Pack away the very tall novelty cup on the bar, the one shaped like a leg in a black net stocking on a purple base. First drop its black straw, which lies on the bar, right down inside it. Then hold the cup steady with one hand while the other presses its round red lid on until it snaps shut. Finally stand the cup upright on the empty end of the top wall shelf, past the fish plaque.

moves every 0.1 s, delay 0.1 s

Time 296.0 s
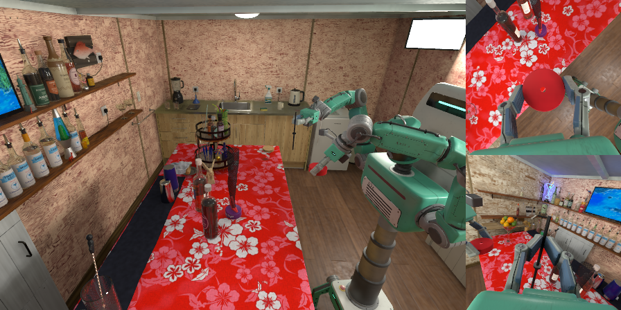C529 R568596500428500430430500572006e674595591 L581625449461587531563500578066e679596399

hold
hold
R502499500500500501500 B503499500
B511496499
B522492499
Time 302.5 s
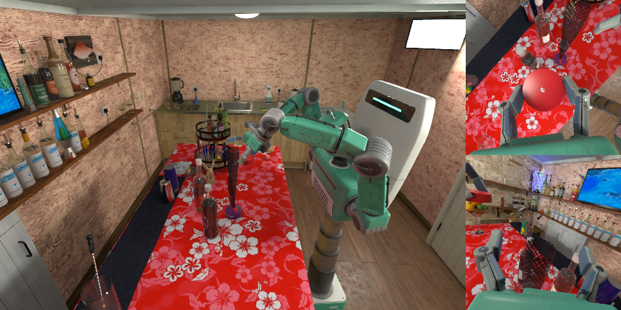C529 R505634523427500431431500573116e608593597 L514625469462587532565500576066e611596418

R519531518499500501500 L500499507500501500500
R511541509e478506501 L497500517500502500500
R503546503e467509495 L492502529500504500500
R499545501499500501500e464512491 L489502540500506500500
R500536501e468512491 L488503546500507500500
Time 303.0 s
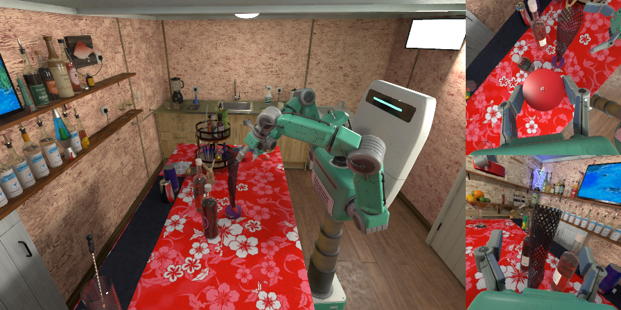C529 R511654529427499431431500573116e603595600 L512625478464587534568500573066e607596422

R502525501 L489502550500507501500
R503513500 L490501550500507501500
L490502550501507501500
L490502545501507500500
L491503537500506500500
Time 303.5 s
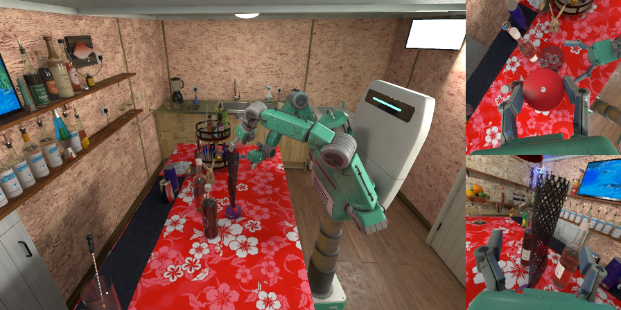C529 R511664529427497432432500573116e593599597 L504627505468587538577500564066e594601439

L493504529501504501500
L496506523501503501500
L498508515501503501500
L499511508
L500510503500501500500
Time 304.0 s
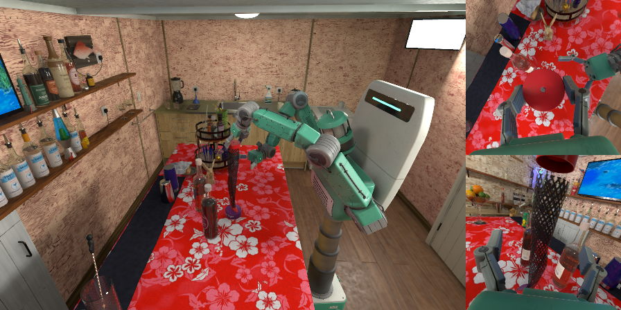C529 R511664529427497432432500573116e593599597 L500631519470586541581500558066e585607451

hold
L502500498
hold
R502499499
hold
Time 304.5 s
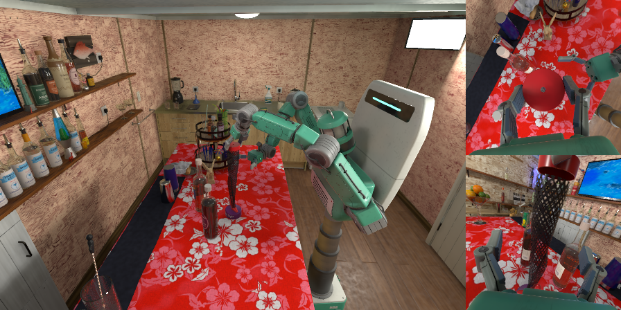C529 R511664529427498432431500573116e594599597 L500634519471587541582500558066e585608451

hold
R501499498
L502499498
hold
hold
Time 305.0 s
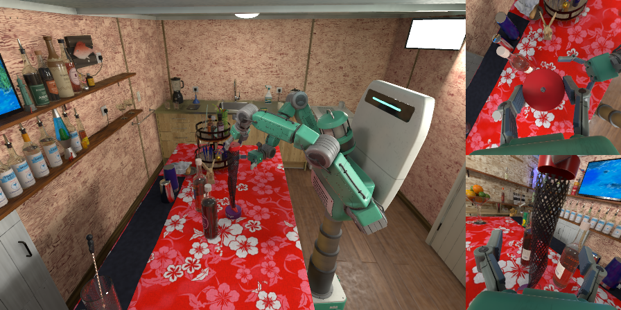C529 R511664529427498432431500573116e593599597 L500634519471587541582500558066e585608451

hold
R493498490
R484498481
R479499476
R478499476
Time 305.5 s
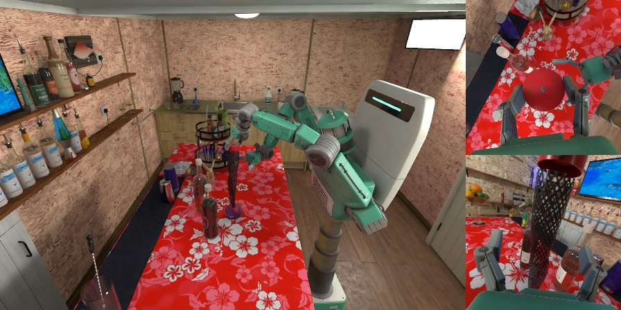C529 R506664524427498431431500573116e591600593 L500634519471587540582500558066e585608451

R481498480
R486498485
R494498492
R499498497
L502498499
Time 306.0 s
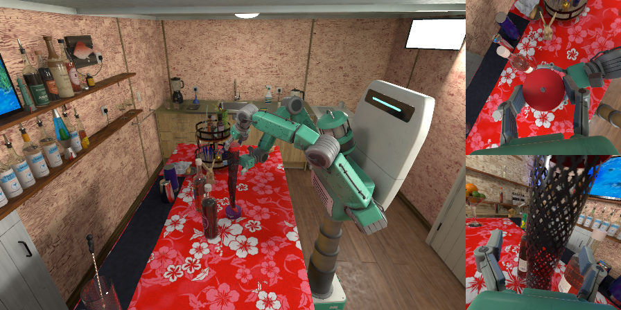C529 R498664516427498431431500573116e585602586 L500634519471587541582500558066e585608451

hold
hold
hold
R502498499500500500460
R502498499500500500460
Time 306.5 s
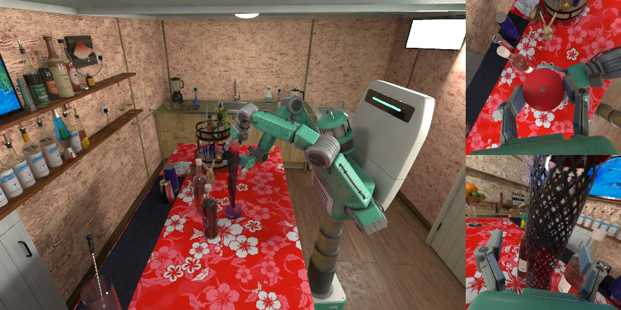C529 R498664516427498431431500573116e585602586 L500634519471587541582500558066e585608451

R502499499500500500460
R501499499500500500460
R501499499500500500460
R501498499500500500472
hold
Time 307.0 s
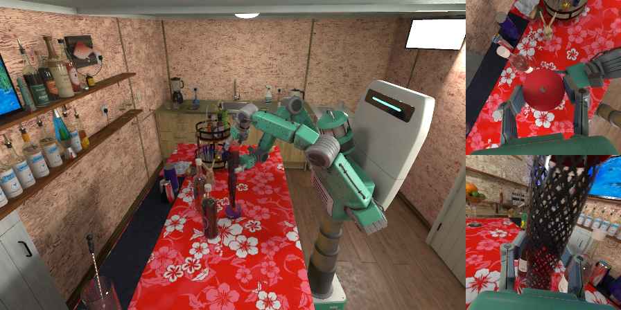C529 R498664516427498431431500573052e585602586 L500634519471587541582500558066e585608451

hold
hold
hold
hold
hold
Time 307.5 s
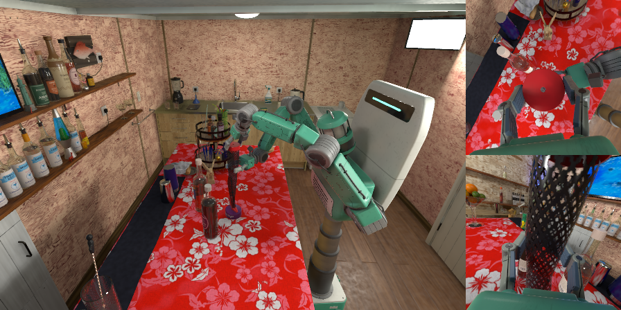C529 R498664516427498431431500573051e585602586 L500634519471587541582500558066e585608451

R502497499
hold
hold
hold
L502500495504500503500
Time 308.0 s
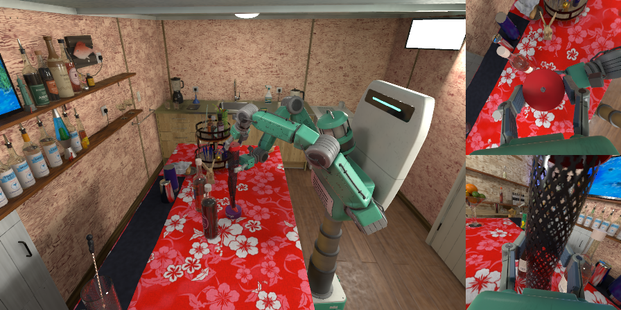C529 R498664516427498431431500573051e585602587 L500633519471587541582500558066e585608451

L503502493508500505500
L504502493507500504500
L503502496504500502500
R501498499 L501502500
L500501502
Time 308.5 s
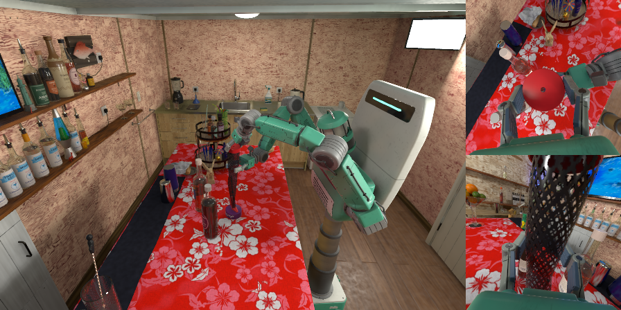C529 R498664516427498431431500573051e585602586 L500635517466581548582500558066e588605443

L500501503497500499500
L501501501495500497500
L501502500494500497500
L502502499495500497500
L502500499497500498500
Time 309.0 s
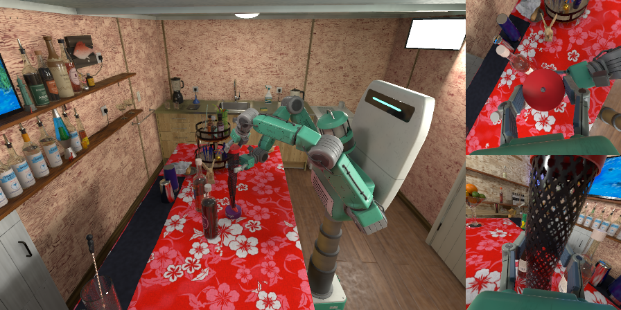C529 R498664516427498432431500573051e585602587 L500637518470585542582500558066e586606448

L502499499
hold
hold
L502502499
L502506499
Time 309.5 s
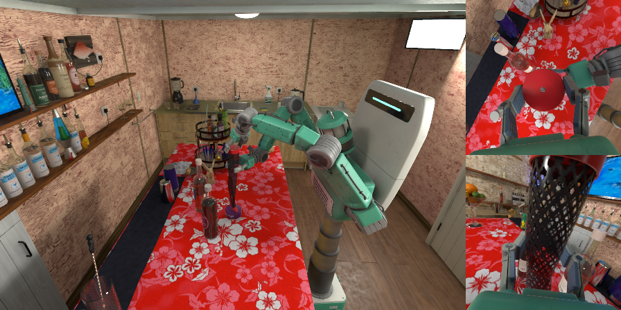C529 R498664516427498431431500573051e585602587 L500637518471586541582500558066e586607449

L502508498
L502508498
L502509498
L501511499
L500512499
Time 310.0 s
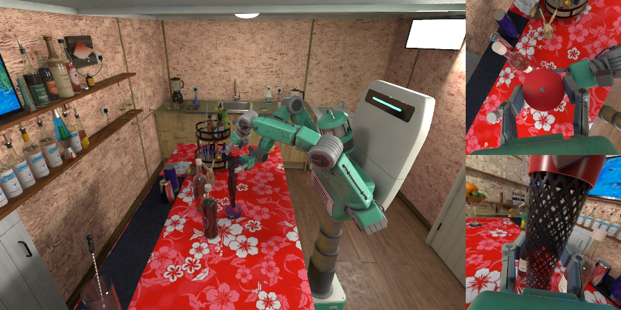C529 R498664516427498431431500573051e585602586 L500640518470586542582500558067e586606448

R500497499500500500500
hold
hold
L501505499
L501501499
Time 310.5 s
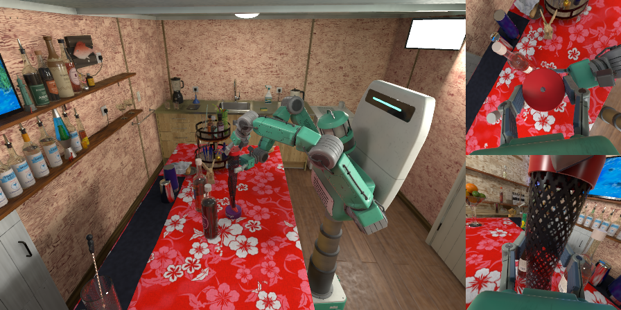C529 R498664516427498431431500573051e584603586 L500640518470586542582500558066e586606447

L501499499
hold
L503499499
hold
hold
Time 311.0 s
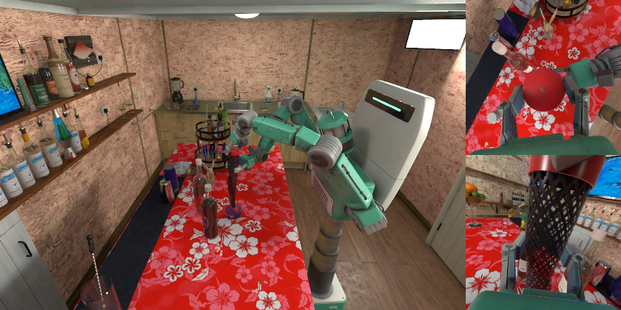C529 R498664516427498431431500573051e585602586 L500640518470586541582500558066e586607448

hold
L502495499
L502491499
L502494499
L502499499
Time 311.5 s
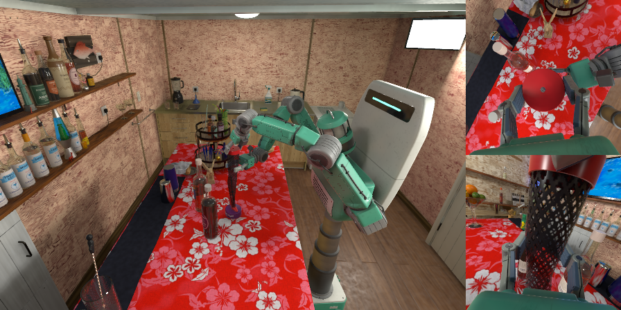C529 R498664516427498432431500573051e585602587 L500638518471586541582500558066e586607449

L502507499
L501508498
L502509498
L502511498
L501512499499500499500
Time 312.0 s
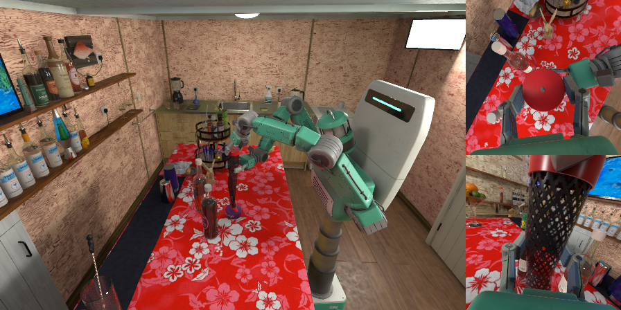C529 R498664516427498431431500573051e585602586 L500640518470586542582500558066e586606448

hold
hold
hold
L501506499
L501501499
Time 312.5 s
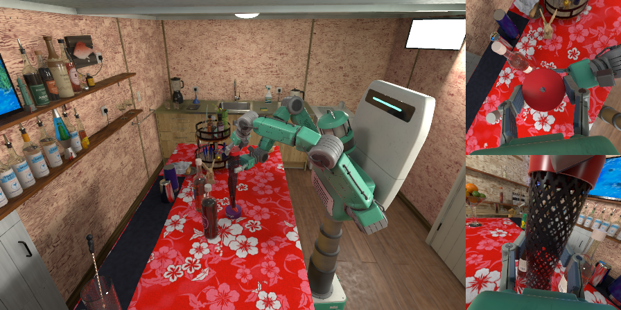C529 R498664516427498431431500573051e584603586 L500640518470586542582500558066e586606447

L500500499
L501499499
L503499499
hold
hold
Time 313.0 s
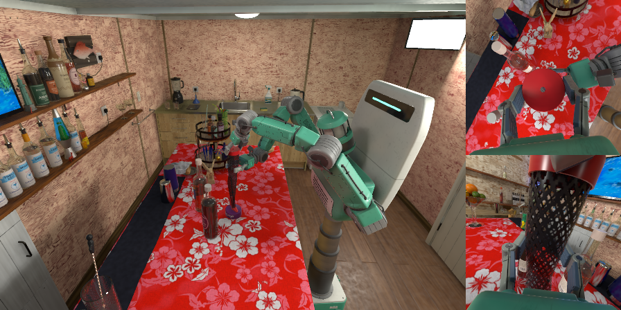C529 R498664516427498431431500573051e585602586 L500640518471586541582500558066e586607448

hold
L502496499
L502493499
L502495499
L502500499
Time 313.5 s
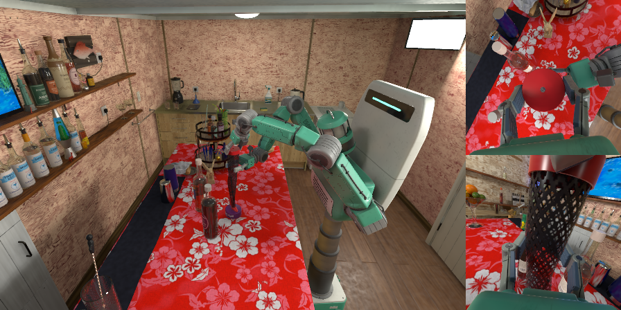C529 R498663516427497432431500573051e585602587 L500639518471587541582500558066e586607449

L502504499
L501505499
hold
hold
L501506500
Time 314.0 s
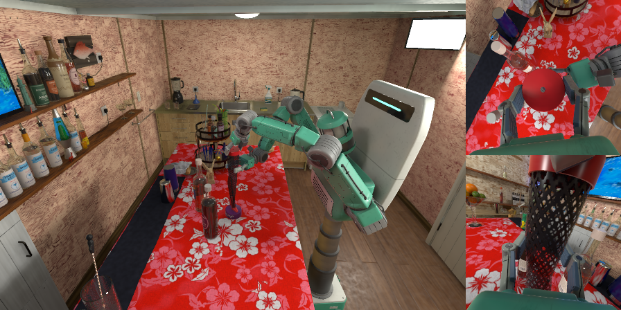C529 R498664516427498431431500573051e585602587 L500640518471586541582500558066e586607449

L500509500
L500512501
L499514501
L499515501
hold
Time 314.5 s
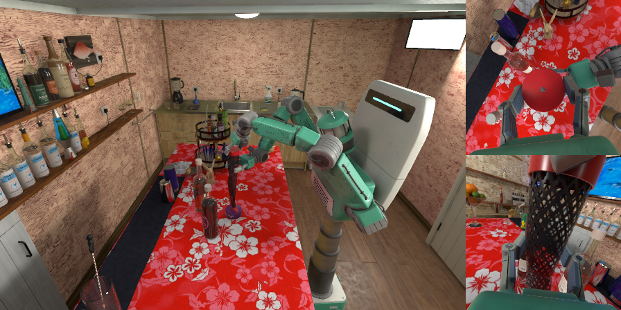C529 R498664517427497431431500573051e584603587 L500641518470586542582500558067e586607448

hold
L500508500
L501503499
L502502499
hold
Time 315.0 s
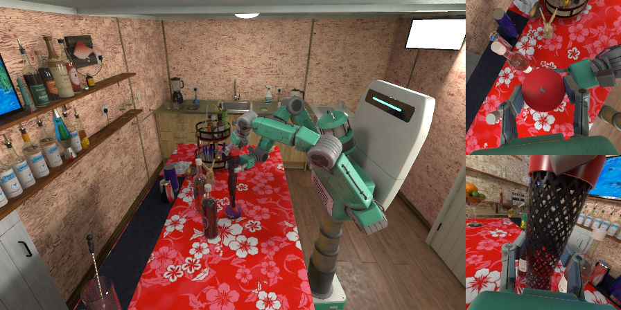C529 R498664516427498432431501573051e584603587 L500641518471586542582500558066e586607448

hold
L502502500499500499525
L502502500
hold
hold
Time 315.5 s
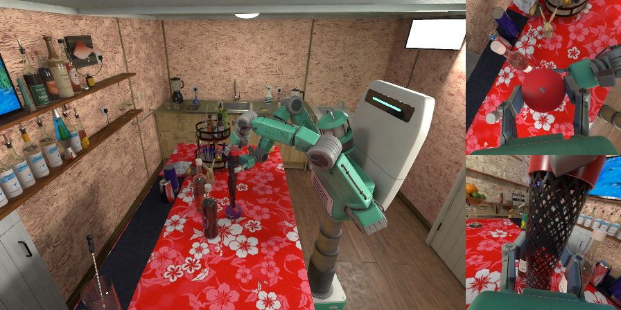C529 R498664516427497431431500573051e585603587 L500641518471587541582500558076e586607449

hold
hold
hold
hold
hold
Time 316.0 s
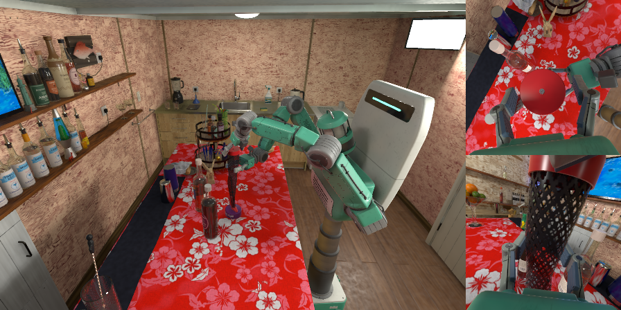C529 R498664516427498431431500573051e585602586 L500641518471587541582500558092e586607449

hold
L505489494
L508478488
L512470478501498502500
L515469468501495502500
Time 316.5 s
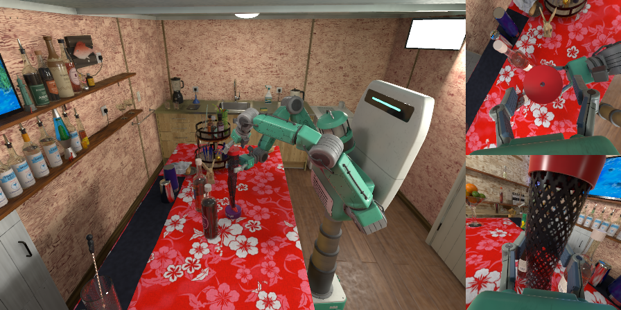C529 R498664516427498431431500573051e585602586 L501636515471587541581500558092e587606448

L517475458502491503500
R502496499 L517483452503489503500e529484463
R504487500 L516488449503487503500e531486462
R506475502 L515490448503487503500
R509463506500501500500 L516490449503487504500
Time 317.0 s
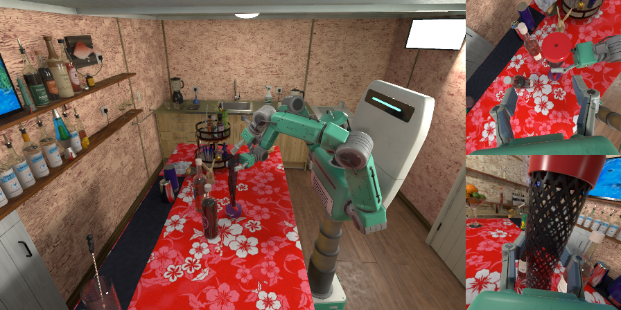C529 R499661517427498431431500573051e586601587 L510626492458583538569501573092e603596431

R512454509 L516490450503487504500
R514449511500502501500 L516490450503486504500e528500466
R514448513500503501500 L515490451503487504500e515510451
R514449513500504501500e534493524 L514491453502488503500e506517445
R514449512499505501500e520505550 L512492456502488503500e502520451
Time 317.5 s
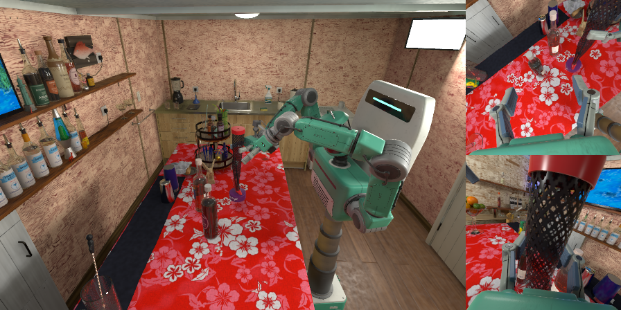C529 R505636523425498434434500575051e605594595 L518621466444577531549501587092e621595410

R514451514499505500500e507516564 L509494468502491502500e501517465
R515451516499504500500e502521559 L506495481501494501500e500511478
R515453516499503501500e500519546 L504496493e499505491
R514457515499503501500e500517534 L502498500499499500500e498502498
R513457514499503501500e499514525
